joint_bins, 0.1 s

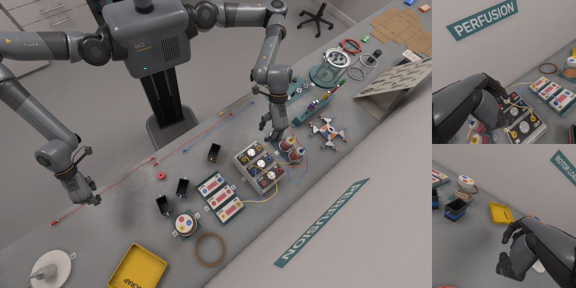R joints 29 116 -61 125 57 -21 60, 494 -445 952, 1 4 -100, 100 -9 1, 8, tips 18 29 107, 25 63 108, 6 44 75, -13 40 67. L joints 49 84 -44 120 72 -57 58, 600 234 1070, -1 -26 -97, -100 0 1, 33, tips 17 -22 124, 26 -71 125, 6 -71 124, -13 -41 67. Torso joints 665. Base. Camera 809 -139 1780, -33 23 -92, 46 89 6

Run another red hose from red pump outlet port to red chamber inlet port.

126 132 119 126 111 137 139 22 128 128 128 128 128 128 128 128 128 128 128 128 128 128 128 128 128 128 128 87 128 128 128 128 128 128 128 128 128 128 128 128 128 128 128 128
